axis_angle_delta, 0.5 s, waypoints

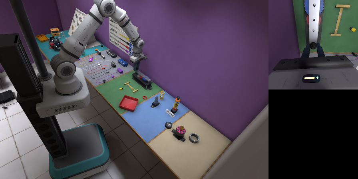R 580 124 93, 0 0 -100, -92 -40 0, 23. Base. Camera 108 -852 853, 32 66 -67, 92 -38 7

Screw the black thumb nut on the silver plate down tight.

position: 0.1 0.0 0.1; rotation: 0.00 0.00 -1.00 65.4; gripper: 1.9
base: 0.0 0.0 0.0
